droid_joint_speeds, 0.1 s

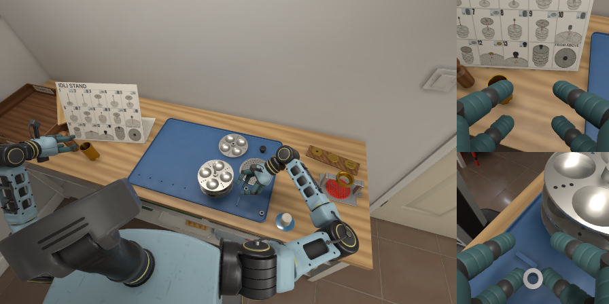R joints 32 61 -36 99 115 -90 5, 399 -209 98, -27 70 -66, 93 36 0, 30, tips 19 -23 131, 19 23 131, -19 14 130, -19 -14 130. L joints 8 48 36 120 57 -93 91, 481 469 272, 76 0 -64, 0 -100 0, 34, tips 19 25 131, 19 -25 131, -19 -26 131, -19 26 131. Torso joints 679. Base. Camera -13 -201 892, 60 6 -80, 6 -100 -4

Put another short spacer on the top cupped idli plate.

[0.53, -0.16, 0.09, 0.24, 0.05, -0.03, 0.91, 0.73, 0.000, 0.000, 0.000, 0.000, 0.000, 0.000, 0.000, 0.000, 0.000, 0.000, 0.000, 0.000, 0.00, 0.00, 0.00, 0.00, 0.00, 0.00, 0.00, 0.69, 0.000, 0.000, 0.000, 0.000, 0.000, 0.000, 0.000, 0.000, 0.000, 0.000, 0.000, 0.000, 0.000, 0.000, 0.000, 0.00]
